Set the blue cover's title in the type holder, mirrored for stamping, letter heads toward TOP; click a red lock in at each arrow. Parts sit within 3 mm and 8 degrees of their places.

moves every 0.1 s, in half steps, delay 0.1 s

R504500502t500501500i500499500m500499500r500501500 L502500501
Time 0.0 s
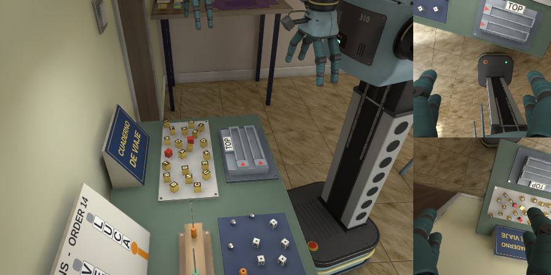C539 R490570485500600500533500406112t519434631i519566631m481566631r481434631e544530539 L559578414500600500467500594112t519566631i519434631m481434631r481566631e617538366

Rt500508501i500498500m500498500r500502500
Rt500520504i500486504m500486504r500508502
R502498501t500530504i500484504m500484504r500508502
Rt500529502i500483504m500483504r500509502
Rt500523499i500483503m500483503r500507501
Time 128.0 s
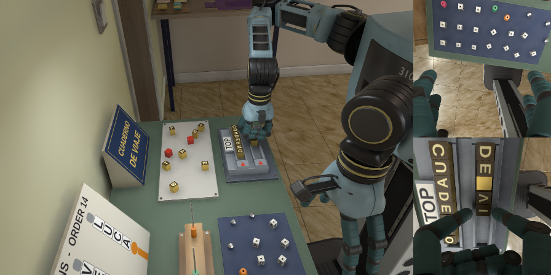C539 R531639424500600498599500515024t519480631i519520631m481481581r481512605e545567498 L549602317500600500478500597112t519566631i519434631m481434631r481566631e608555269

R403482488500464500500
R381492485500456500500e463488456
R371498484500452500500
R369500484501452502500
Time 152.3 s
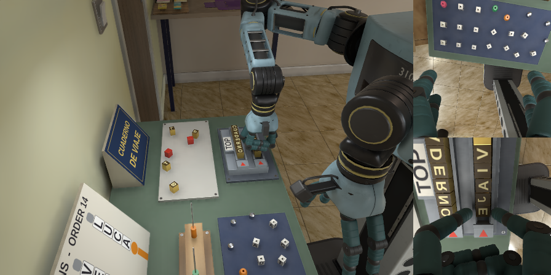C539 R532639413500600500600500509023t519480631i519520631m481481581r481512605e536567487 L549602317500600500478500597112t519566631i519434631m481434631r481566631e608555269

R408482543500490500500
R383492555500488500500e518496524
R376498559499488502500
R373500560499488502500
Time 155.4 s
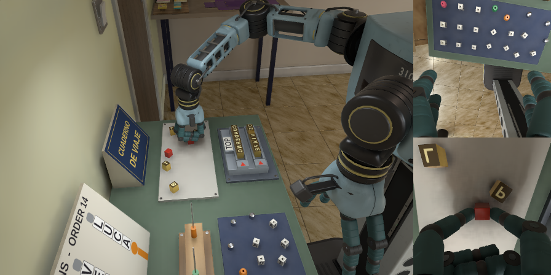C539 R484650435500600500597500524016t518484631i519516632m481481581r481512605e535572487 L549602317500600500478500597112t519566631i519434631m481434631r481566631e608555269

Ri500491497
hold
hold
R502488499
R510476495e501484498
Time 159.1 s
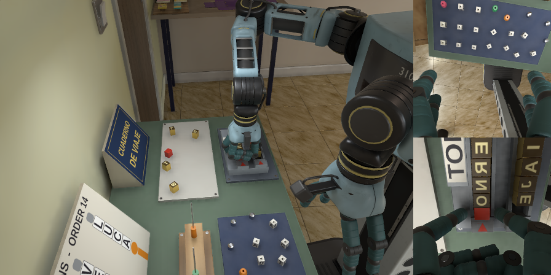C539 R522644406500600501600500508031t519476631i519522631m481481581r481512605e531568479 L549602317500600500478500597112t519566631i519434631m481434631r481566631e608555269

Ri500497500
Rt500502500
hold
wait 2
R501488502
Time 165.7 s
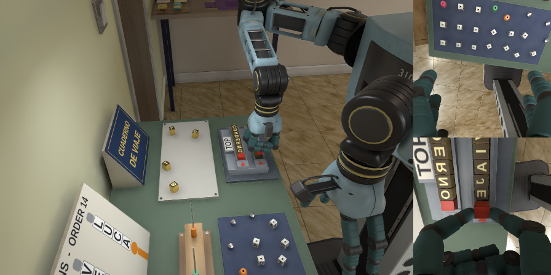C539 R535638407500600500600500509015t518484631i519515632m481481581r481512605e532566481 L549602317500600500478500597112t519566631i519434631m481434631r481566631e608555269

R502522501
R503524503
R503524503
R501520502
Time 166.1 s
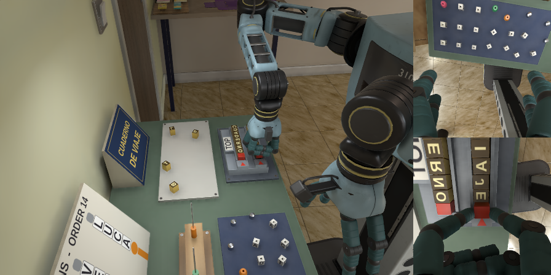C539 R535642407500600500600500509015t518484631i519515632m481481581r481512605e532568481 L549602317500600500478500597112t519566631i519434631m481434631r481566631e608555269

R501514502
hold
hold
hold
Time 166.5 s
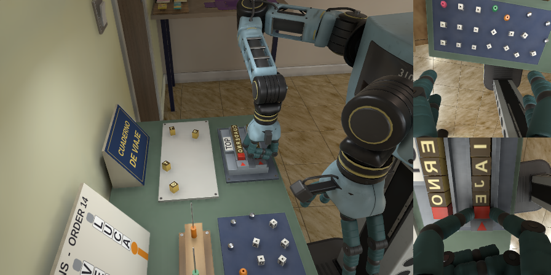C539 R535644407500600500600500509015t518484631i519515632m481481581r481512605e532568481 L549602317500600500478500597112t519566631i519434631m481434631r481566631e608555269

Rt500494500i500504500
Rt500491500i500506500
Rt500488499i500509500
Rt500496500i500504500
Rt500503500i500500499
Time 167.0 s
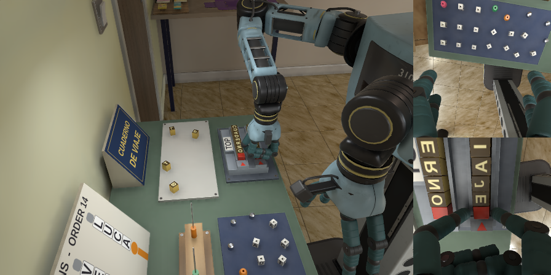C539 R535644407500600500600500509031t519474631i519522632m481481581r481512605e532568481 L549602317500600500478500597112t519566631i519434631m481434631r481566631e608555269

Rt500506500
Ri500498500
hold
Rt500501500i500499500
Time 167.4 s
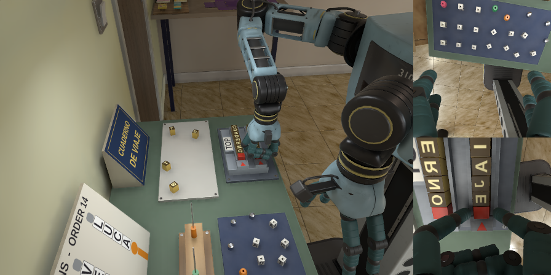C539 R535644407500600500600500509024t519480631i519520631m481481581r481512605e532568481 L549602317500600500478500597112t519566631i519434631m481434631r481566631e608555269

Rt500501500
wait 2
R502490501e499488502
R502480501
R501476502
R501480502
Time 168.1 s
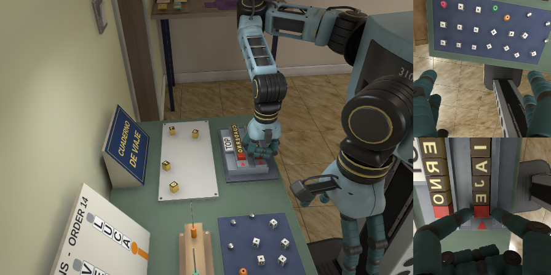C539 R535642407500600500600500509023t519480631i519520631m481481581r481512605e532566481 L549602317500600500478500597112t519566631i519434631m481434631r481566631e608555269

hold
R501494502
hold
hold
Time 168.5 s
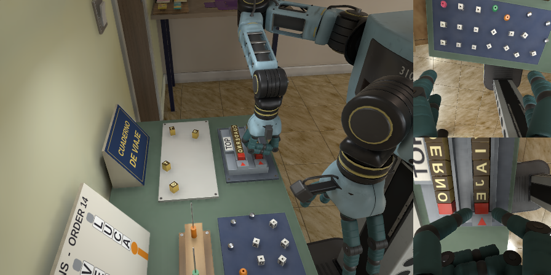C539 R535640407500600500600500509023t519480631i519520631m481481581r481512605e532566481 L549602317500600500478500597112t519566631i519434631m481434631r481566631e608555269

Rt500513499i500492500
hold
Ri500491499
Rt500504500i500491499
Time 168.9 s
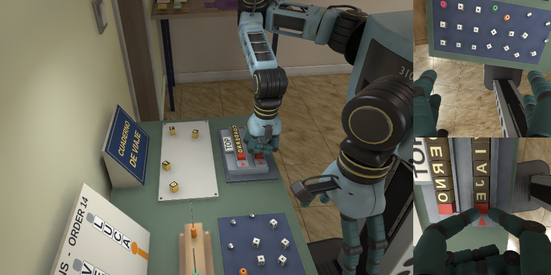C539 R535640407500600500600500509004t518492630i519513631m481481581r481512605e532566481 L549602317500600500478500597112t519566631i519434631m481434631r481566631e608555269

hold
hold
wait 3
R501506502
R501512502
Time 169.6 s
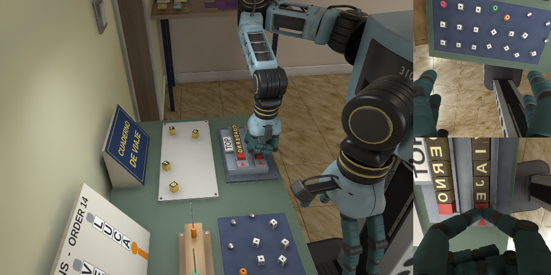C539 R535640407500600500600500509000t518493631i519507631m481481581r481512605e532566481 L549602317500600500478500597112t519566631i519434631m481434631r481566631e608555269

R501518502
R501520502
R501524504i500498499
R501526504499500498500t500501500i500497499
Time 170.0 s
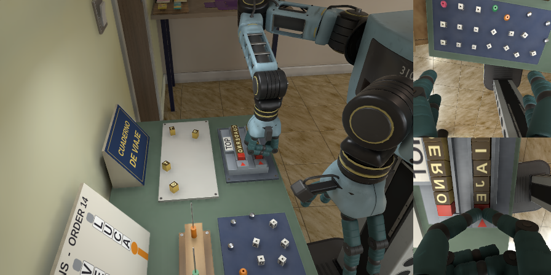C539 R535641407499600500600501509000t519493630i519507630m481481581r481512605e532566481 L549601317500600500478500597112t519566631i519434631m481434631r481566631e608555269

hold
Rt500502501i500496500
Rt500502502i500494500
hold
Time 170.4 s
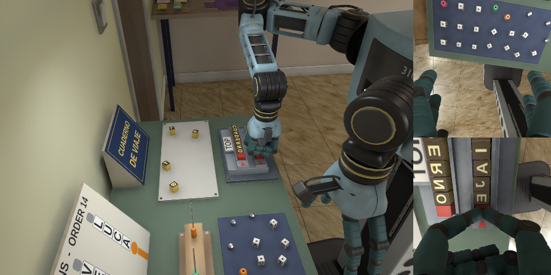C539 R534642407499600501600501509000t519493630i519508630m481481581r481512605e532567481 L549602317500600500478500597112t519566631i519434631m481434631r481566631e608555269

R501516504
R503508503
R501500502
R504490501t500499499i500498498
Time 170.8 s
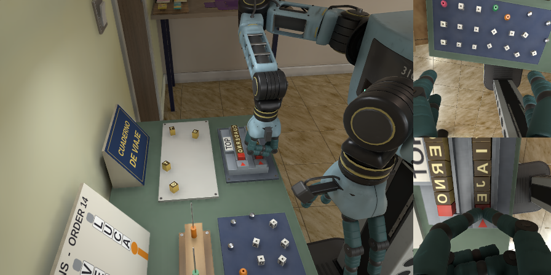C539 R534641407500600501600500509000t518494631i519507631m481481581r481512605e532567481 L549602317500600500478500597112t519566631i519434631m481434631r481566631e608555269

R504490501t500498497i500499498
Rt500499498
hold
R502498501t500501501i500499500
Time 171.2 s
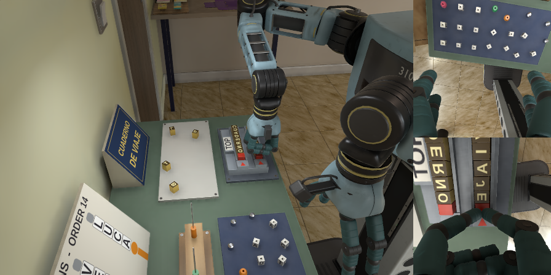C539 R535640407500600500600500509000t518492630i519507630m481481581r481512605e532566482 L549602317500600500478500597112t519566631i519434631m481434631r481566631e608555269

hold
hold
Ri500499500
R494498500
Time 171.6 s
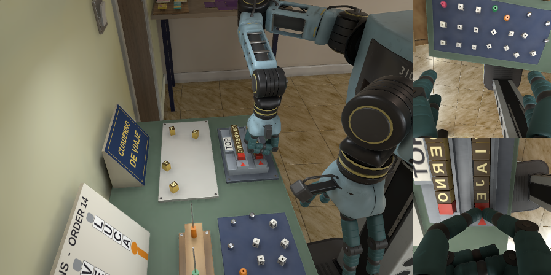C539 R534640407500600500600500509000t518493631i519507630m481481581r481512605e532566482 L549602317500600500478500597112t519566631i519434631m481434631r481566631e608555269

R475496499
R455496497
R439496496
R442500497
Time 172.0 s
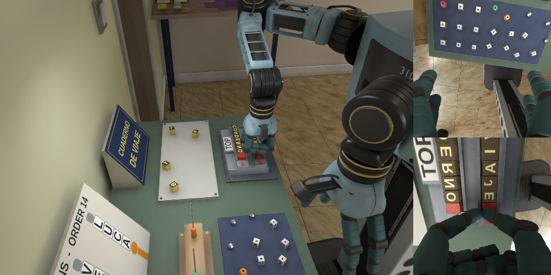C539 R529639407501600500600499509000t518493631i519507631m481481581r481512605e532566481 L549602317500600500478500597112t519566631i519434631m481434631r481566631e608555269

R457502498
R477508499
R492512500
R499518502
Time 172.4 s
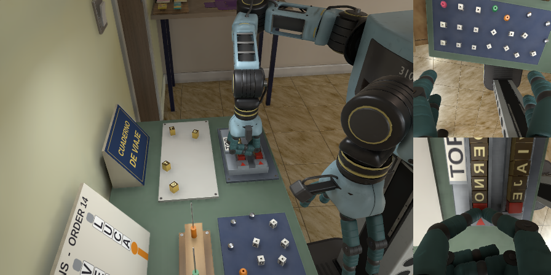C539 R522640406501600500600499509000t518493631i519507631m481481581r481512605e531567480 L549602317500600500478500597112t519566631i519434631m481434631r481566631e608555269

R501520502
R503522505t500501500
R501526504i500498499e499506498
R501526504i500497499e499504498
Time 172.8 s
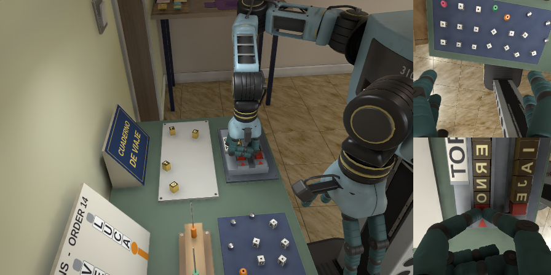C539 R522641406500600500600500509000t518493630i519507630m481481581r481512605e531567480 L549601317500600500478500597112t519566631i519434631m481434631r481566631e608555269

R501526504t500502500i500496499
Rt500502501i500495500
Rt501502502i500493500
R503520505
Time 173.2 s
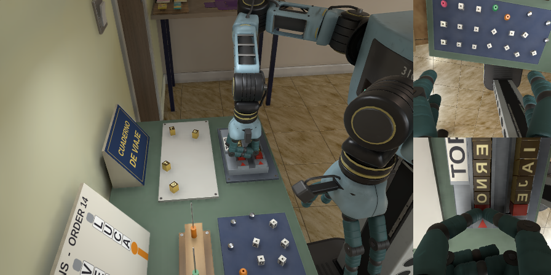C539 R522642406499600501600501509000t518494630i519508630m481481581r481512605e531566479 L549602317500600500478500597112t519566631i519434631m481434631r481566631e608555269

R503514505
R503504503
R501496502
R503490503t500499498i500499498
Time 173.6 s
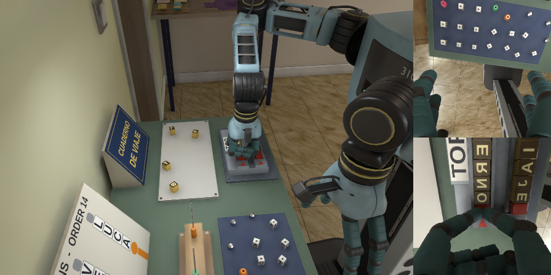C539 R522641406500600501600500509000t519494632i519507632m481481581r481512605e531566479 L549602317500600500478500597112t519566631i519434631m481434631r481566631e608555269

Rt499498497i500500498
Rt499500498
hold
Rt500501501
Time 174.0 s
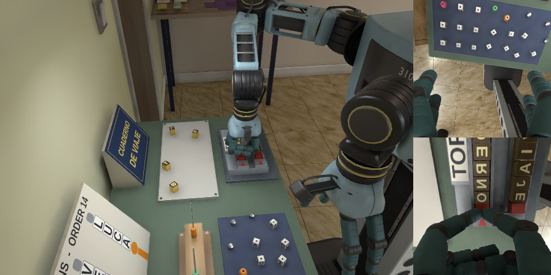C539 R522640406500600500600500509000t518492630i519507630m481481581r481512605e532566480 L549601317500600500478500597112t519566631i519434631m481434631r481566631e608555269

hold
R500496500t500483501i500517501m500527544r500470524
R502488501t500474501i500529501m500552550r500456526
R500470513t500466501i500538501m500568548r500446520
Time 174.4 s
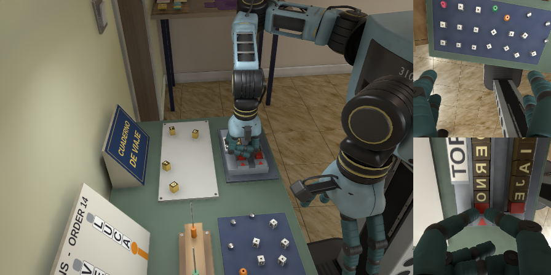C539 R522639406500600500600500509025t518478632i519520631m481487601r481487627e532566480 L549602317500600500478500597112t519566631i519434631m481434631r481566631e608555269

R496448534t500461499i500540499m500572530r500453504
R491430564t500468499i500532500m500549506r500463501
R487420592i500523499m500528500r500474499
R485418612t500490499m500515498
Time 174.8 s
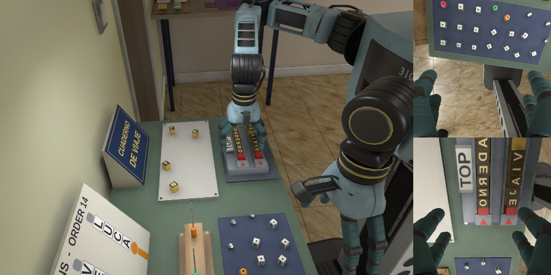C539 R520629415500600499600500509107t518438632i519561632m481559632r481440632e538563489 L549602317500600500478500597112t519566631i519434631m481434631r481566631e608555269

R485418621
R485420621
R483420618
R486430602m500501500
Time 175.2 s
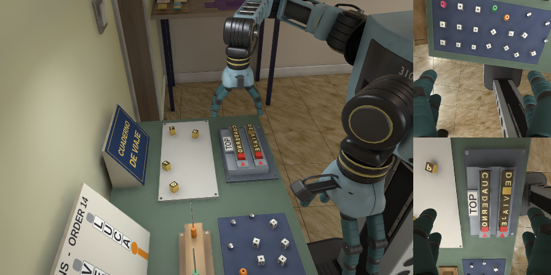C539 R517615436500600499600500509112t518434631i519566631m481565631r481434631e552563504 L549602317500600500478500597112t519566631i519434631m481434631r481566631e608555269

R490448576
R495470544
R498486520
hold
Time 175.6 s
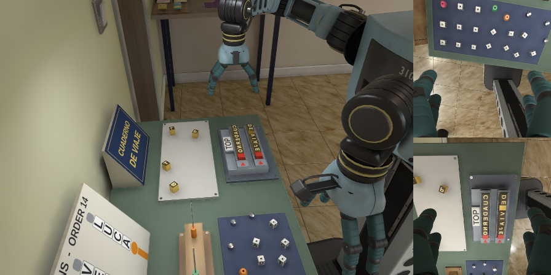C539 R516608446500600499600500509112t518434631i519566631m481566631r481434631e558564509 L549601318500600500478500597112t519566631i519434631m481434631r481566631e608555269

hold
hold
hold
hold
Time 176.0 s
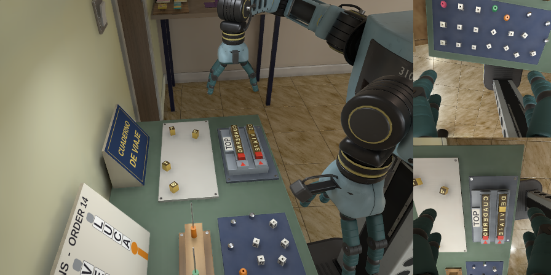C539 R516608446500600500600500509112t518434631i519566631m481566631r481434631e558564509 L549602317500600500478500597112t519566631i519434631m481434631r481566631e608555269

hold
hold
hold
hold
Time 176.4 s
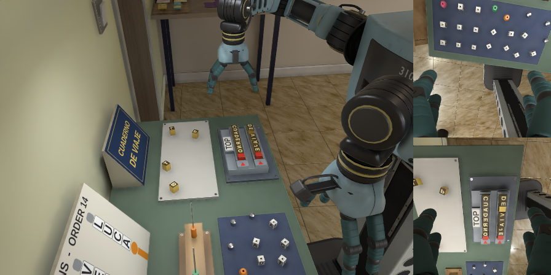C539 R516608446500600500600500509112t518434631i519566631m481566631r481434631e558564509 L549602317500600500478500597112t519566631i519434631m481434631r481566631e608555269

done
